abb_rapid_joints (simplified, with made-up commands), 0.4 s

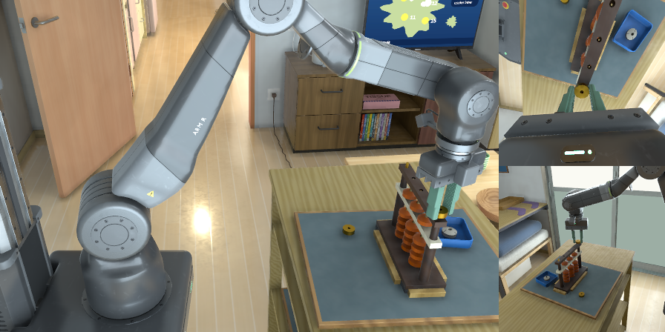R joints -12 42 66 0 72 77, 643 57 1006, 0 0 -100, 90 43 0, 27. Torso joints 458. Base. Camera 285 -685 1534, 1 86 -51, 100 -1 0
MoveAbsJ [-12.0,42.4,65.7,-0.1,71.8,76.7], v10, fine, tool0;
g_MoveTo 27.0;
Set_torso [458.0];
Set_base [0.0,0.0,0.0];

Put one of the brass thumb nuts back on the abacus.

MoveAbsJ [-12.0,42.6,65.5,0.0,72.0,126.9], v10, fine, tool0;
g_MoveTo 21.2;
Set_base [-0.2,0.1,0.0];
